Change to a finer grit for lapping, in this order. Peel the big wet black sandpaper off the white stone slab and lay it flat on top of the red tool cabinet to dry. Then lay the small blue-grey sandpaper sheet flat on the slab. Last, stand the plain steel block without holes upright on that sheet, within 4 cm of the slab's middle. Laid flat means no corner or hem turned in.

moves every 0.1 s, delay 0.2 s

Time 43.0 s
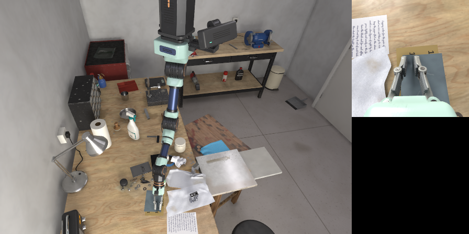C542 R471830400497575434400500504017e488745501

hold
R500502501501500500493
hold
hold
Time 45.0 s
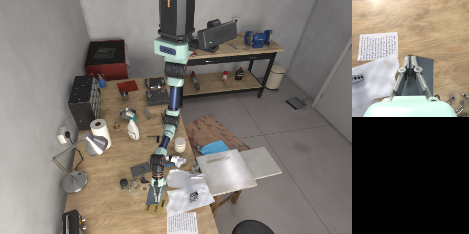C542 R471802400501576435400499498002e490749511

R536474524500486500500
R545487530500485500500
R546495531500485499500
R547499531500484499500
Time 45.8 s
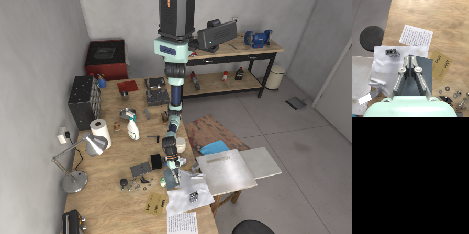C542 R506786424526576440409499459002e496751534

R547501533501484499500
R548502533501484499500
R548502533500484499500
R547503533500484499500
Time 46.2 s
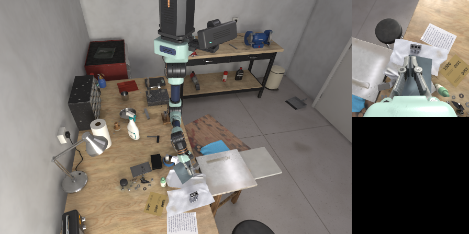C542 R523786436537576447419499442001e495750541

R547504533500484499500
R548505534500483499500
R547506534501483499500
R547506534501483499500
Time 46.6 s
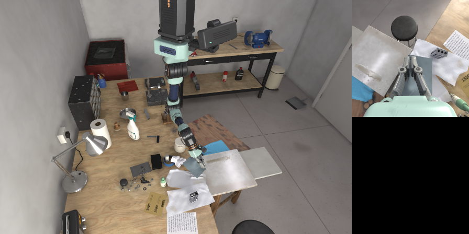C542 R543788450548576456433499425001e491749547

R547507533501484499500
R547508534500484499500
R548508534500483499500
R546509534501483499500
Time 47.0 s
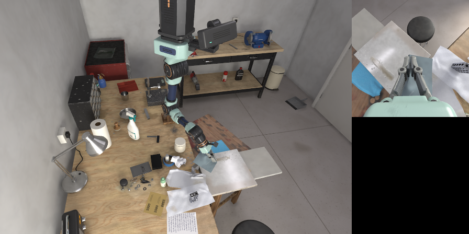C542 R566791465557576470455499411001e486749544

R546509533501484499500
R546510534501484499500
R545511533501484499500
R541519529501485500500
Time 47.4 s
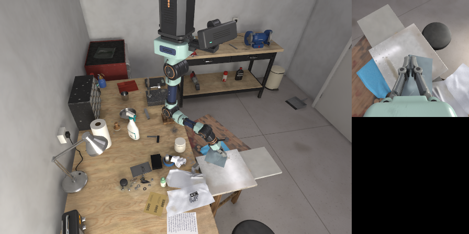C542 R583795477562576482473499404001e487750538

R535528525501488500500
R523536517501492499500
R513542510500495499500
R504545504
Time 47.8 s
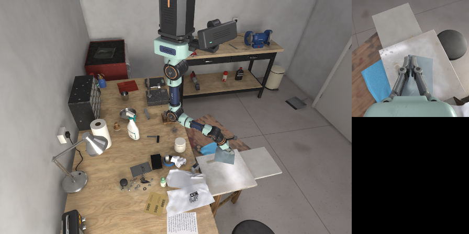C542 R600807489565576495493500400001e497751530

R501545502500499500500
R499546501
R500542500
R499534499
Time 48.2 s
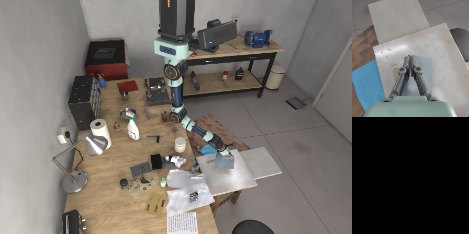C542 R601824490565576497495500400001e501751528

R499526499
R499520499
R500516500
R500509500
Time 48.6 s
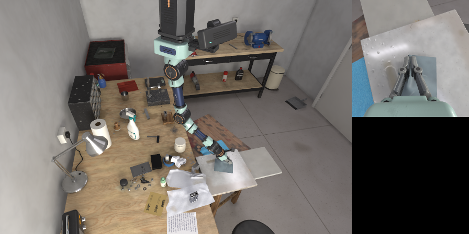C542 R601837490565576497495500400001e508750524

R500503500
R499501500
hold
hold
R500501500
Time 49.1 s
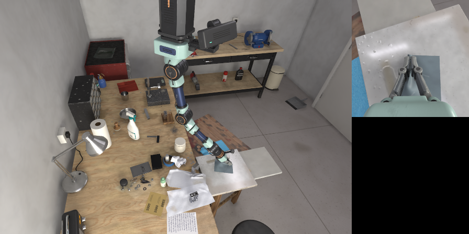C542 R601841490565576497495500400001e511749522

R500502500500500500510
hold
hold
hold
hold
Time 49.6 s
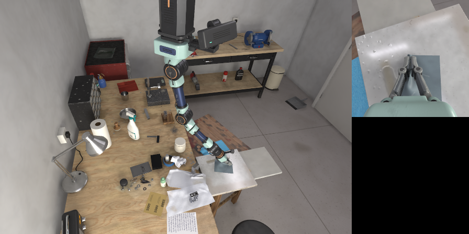C542 R601841490565576497495500400001e511749522

hold
R499501501500500500513
hold
R500501501
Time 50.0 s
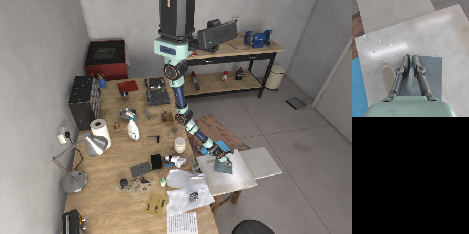C542 R601841490565576497495500400011e511749522

hold
R500501501500500501512
R500502500
hold
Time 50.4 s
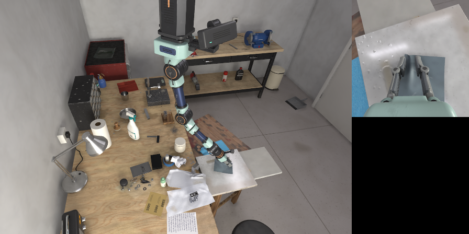C542 R601841490565576497495500400024e511749522

hold
hold
hold
R499492501
R499480501500501500500
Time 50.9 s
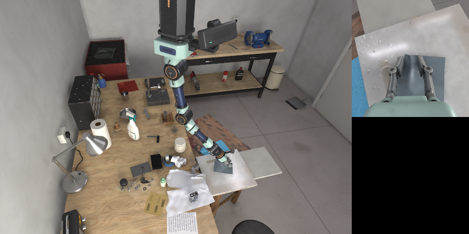C542 R601841490565576497495500400036e511749522

R496465499500503499500
R491456496500505499540
R480455493500508500540
R470457490500511500540
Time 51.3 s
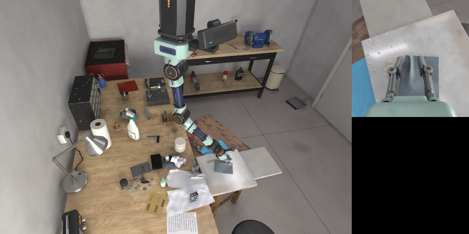C542 R599830490565576495492500400036e501751528

R459466488500512500540
R452472486500514499532
R450479485500515499500
R449484485500515500500
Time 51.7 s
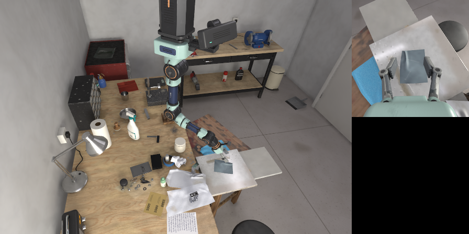C542 R587815486563576486479500402071e489751535

R447488484499515500500
R446492484499515500500
R446496484499516500500
R446498483499516500500
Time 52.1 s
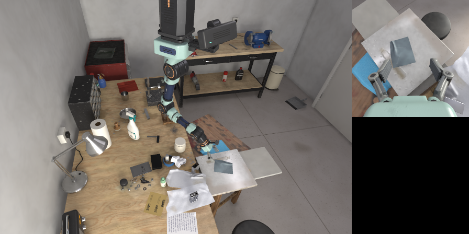C542 R562807479559576471456501410090e477746553

R446501484499516500500
R450503485499515500500
R461503488500512501500
R474502492500508501500
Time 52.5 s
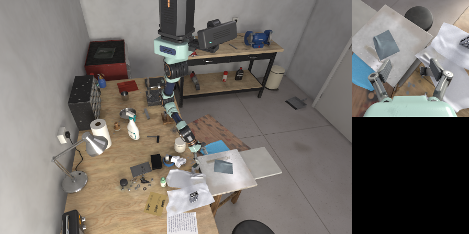C542 R542806474553575461439501420090e480743564

R487501496
R495501499499502501500
hold
hold
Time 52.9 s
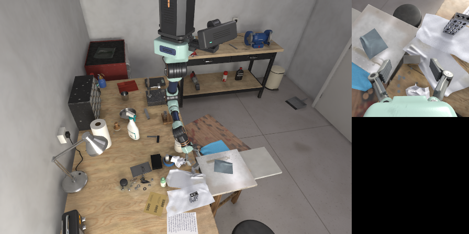C542 R530807471548575455430501428090e488742569

R501509497
R503518495
R505524493500499500500
R506527494
